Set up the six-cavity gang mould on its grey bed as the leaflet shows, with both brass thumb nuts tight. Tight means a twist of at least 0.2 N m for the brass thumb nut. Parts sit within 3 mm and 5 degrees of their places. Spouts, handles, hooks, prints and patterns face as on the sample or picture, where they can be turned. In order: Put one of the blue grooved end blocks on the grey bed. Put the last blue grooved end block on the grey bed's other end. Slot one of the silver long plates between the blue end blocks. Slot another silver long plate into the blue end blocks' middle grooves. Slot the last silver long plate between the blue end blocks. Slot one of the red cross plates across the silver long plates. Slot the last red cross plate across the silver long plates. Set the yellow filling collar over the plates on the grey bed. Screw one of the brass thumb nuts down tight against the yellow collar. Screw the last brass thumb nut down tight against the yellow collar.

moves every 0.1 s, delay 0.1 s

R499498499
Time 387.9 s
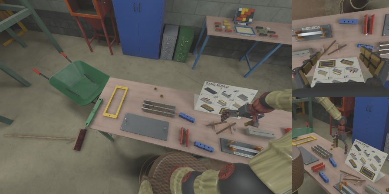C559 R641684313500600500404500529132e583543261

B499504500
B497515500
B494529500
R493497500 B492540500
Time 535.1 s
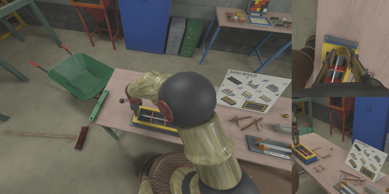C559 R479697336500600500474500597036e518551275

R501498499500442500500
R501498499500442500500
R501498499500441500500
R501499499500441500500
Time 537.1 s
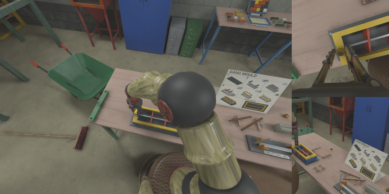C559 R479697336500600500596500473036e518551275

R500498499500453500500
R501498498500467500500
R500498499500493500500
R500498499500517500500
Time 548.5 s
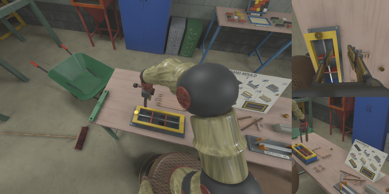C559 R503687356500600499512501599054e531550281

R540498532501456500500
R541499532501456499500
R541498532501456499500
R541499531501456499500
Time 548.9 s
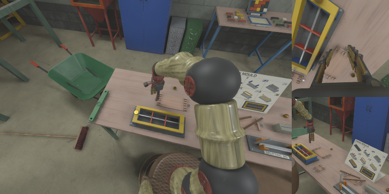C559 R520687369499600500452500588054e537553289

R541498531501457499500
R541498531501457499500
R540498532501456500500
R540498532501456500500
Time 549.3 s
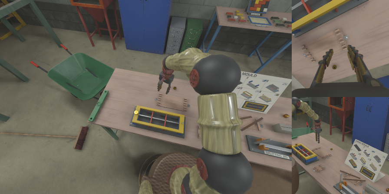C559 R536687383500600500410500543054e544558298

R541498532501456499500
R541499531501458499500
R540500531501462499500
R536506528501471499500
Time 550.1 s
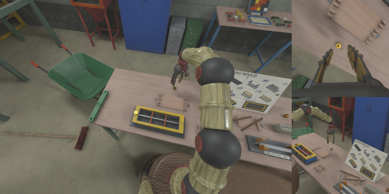C559 R563695405499600500408499462054e556575313

R501517499
R500507499
R500502498
hold
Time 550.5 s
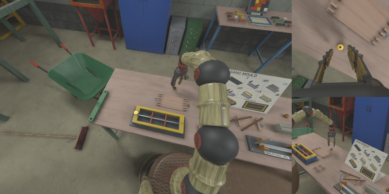C559 R564702406500600500408500462054e556578315

hold
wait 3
R501503499
R501508499
R502515498
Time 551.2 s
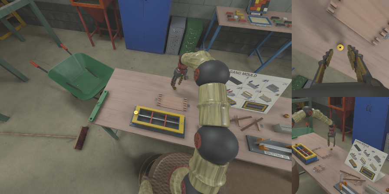C559 R564703406500600500407500462054e556579316

R502519498500499500500
R501521498
R500518498500500500468
R500512498
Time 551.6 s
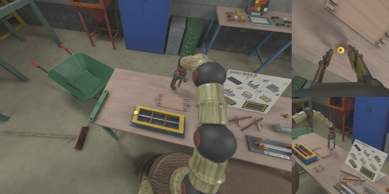C559 R564712406500600500408500461054e556584318

R501507498
hold
hold
hold
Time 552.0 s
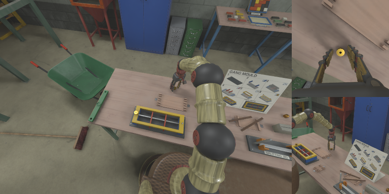C559 R564715406500600500408500462049e557585319

R500498499500500500472
hold
hold
hold
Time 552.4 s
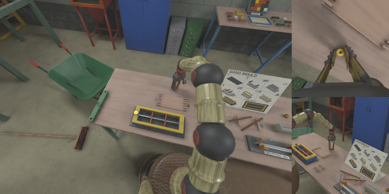C559 R564715406500600500408500462027e557585319

hold
hold
hold
hold
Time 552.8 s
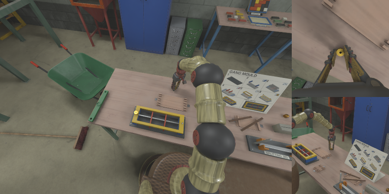C559 R564715406500600500408500462026e556585319

R501492499
R501483498
R501468497
R500457494
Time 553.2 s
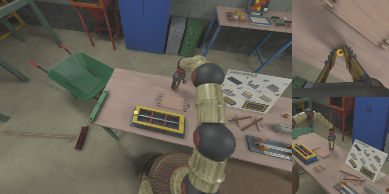C559 R564711405500600500408500462026e556581317

R500451487
R500454477500497500500
R501464465499486500500
R500474458499474500500
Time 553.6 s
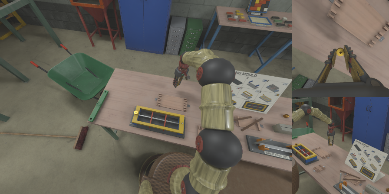C559 R564693399500600501409500458026e556567306

R500486454499464500500
R500494453499459500500
R500498451499457500500
R499498450499456500500
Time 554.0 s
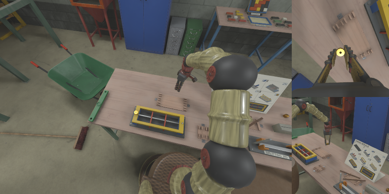C559 R564688381500600501442500419026e555556294

R499498449499456500500
R500498449499456500500
R500498449499456500500
R500498450499457500500
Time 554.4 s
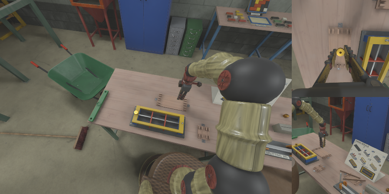C559 R564688361500600500501500400026e554548280

R500498450499457500500
R500498450499456500500
R499498450499456500500
R499498450499457500500
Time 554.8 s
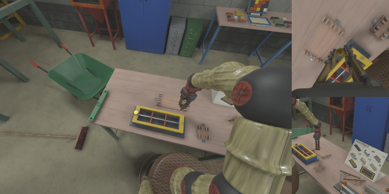C559 R563688341500600500559500419026e553542267

R499499452499463500500
R500499457499470500500
R501499465499481500500
R501501473499490500500
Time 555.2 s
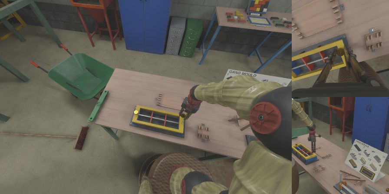C559 R563688323500600500590500457026e552539255

R500504483
R500506491
hold
hold
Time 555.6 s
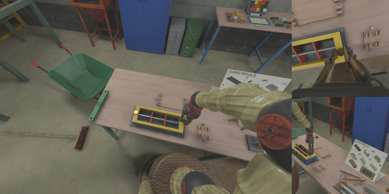C559 R563691317500600499592499462026e552539254

R501498499
hold
hold
hold
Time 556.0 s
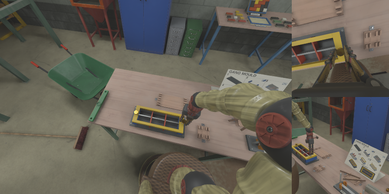C559 R563691317501600499592499462026e552539254

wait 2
R500501498501499501500e500505498
R500504498501498501500
R500505498
R500503500
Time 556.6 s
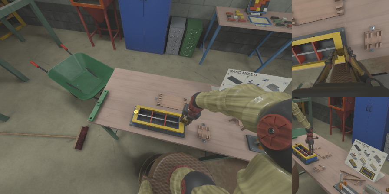C559 R563691317500600500593500463026e552539254

R500505499
R501505499
hold
hold
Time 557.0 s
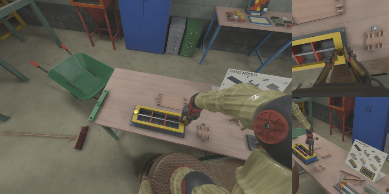C559 R563693317500600500593500463026e552540256

hold
R500501498
R500503499
R500504499
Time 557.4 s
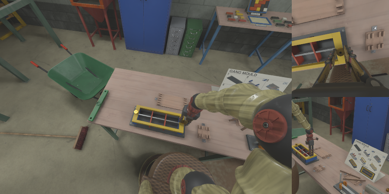C559 R563694317500600500593500463026e552540256

R500502498500502500500
R500501498501511500500
R500501498501524500500
R501501498500540501500
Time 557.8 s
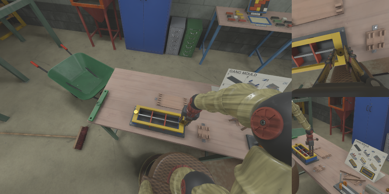C559 R563695317500600500589500454026e552541257

R501501498500552501500
R501501498500557501500
R501501498500559501500
R501501497500559500500
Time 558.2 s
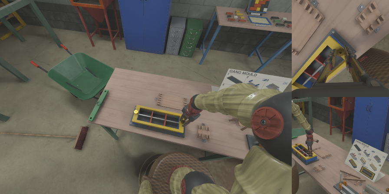C559 R563695317500600500536500407026e553540257

R501500497500559500500
R500500497500559501500
R500500497500560501500
R500500497500560501500
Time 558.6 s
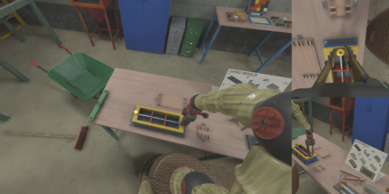C559 R563695317500600500455500411026e553540256

R500500497500559501500
R500500497500559501500
R500500497500559501500
R500500497500559501500
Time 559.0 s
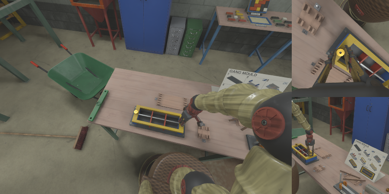C559 R563695317500600501404500474026e552540256

R499500497499559501500
R499500497499559501500
R499499498500559501500
R499499498500560501500
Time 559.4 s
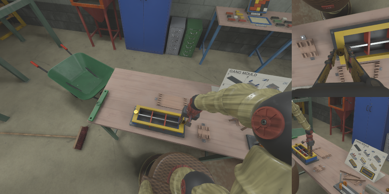C559 R563695316500600500416500554026e552540256

R499499498500560501500
R499499498500559501500
R499499498500559501500
R500499498500559501500
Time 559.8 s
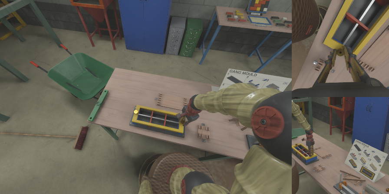C559 R563695316500600500483500599026e552540257

R500499498501559501500
R500499498501559501500
R500499498500559501500
R500499498500559501500
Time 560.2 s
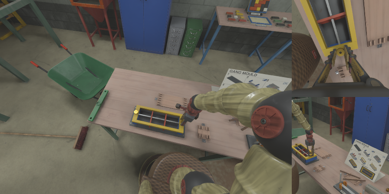C559 R563695317500600500562500579026e552540257

R500499498500558501510
R500499498500548501500
R500499498500535500500
R500499498500519500500
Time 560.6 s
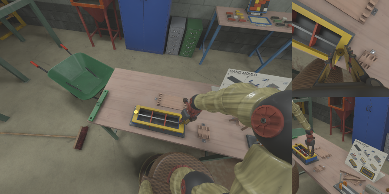C559 R563695317500600500599500517026e552540257

R500499498500508501500
hold
hold
hold
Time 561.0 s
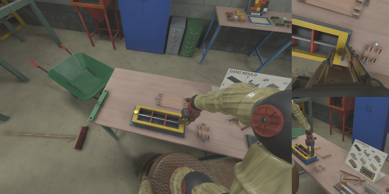C559 R563695317499600500600501505036e553540257

hold
R501498499500488500500
R501498498500475500500
R501498498501460500500
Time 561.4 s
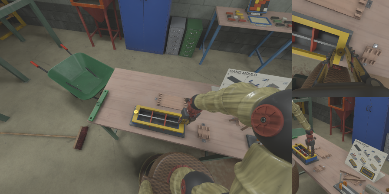C559 R563695317499600500598501522036e553540257

R501499498501449500500
R501499498500443500500
R501498498500441499500
R501498499500441500500
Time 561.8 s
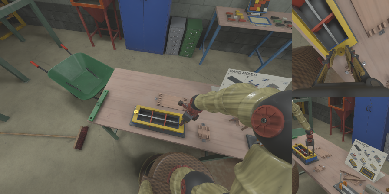C559 R563695316500600500554500584036e553540257

R500498498501441500500
R501499499501442500500
R501499498500442500500
R501499499500442500500
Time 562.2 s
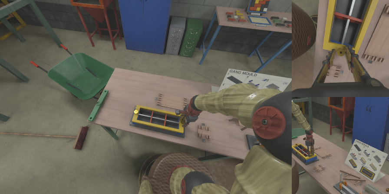C559 R563695316500600500474500597037e553540257

R501498499500441500500
R501498499500441500500
R501498499501442500500
R501499499501442500500
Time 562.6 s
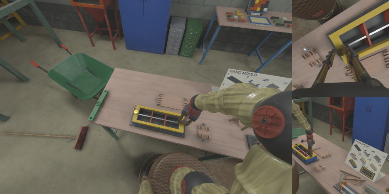C559 R563695316499600500411499546036e553540257

R501499499501441499500
R501499499500441499500
R500499499500442500500
R500499500500442500500
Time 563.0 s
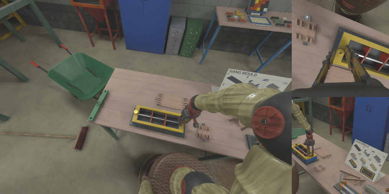C559 R563695316500600500407500464036e553540257

R500498499501442500500
R500498499501441500500
R500498498500441500500
R501499499500442499500
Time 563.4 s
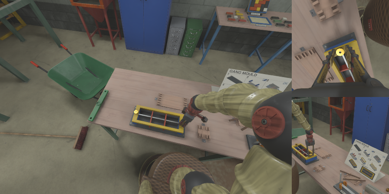C559 R563695317499600500464500407037e553540257

R501499499501442499500
R500499499501442500500
R500498498500441500480
R500498498500441500500
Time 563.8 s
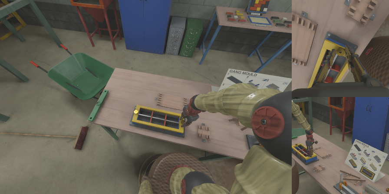C559 R563695317500600500545500411036e552540257

R500499499500443500500
R500499499500454500500
R501499499501468500500
R501498498501493500500
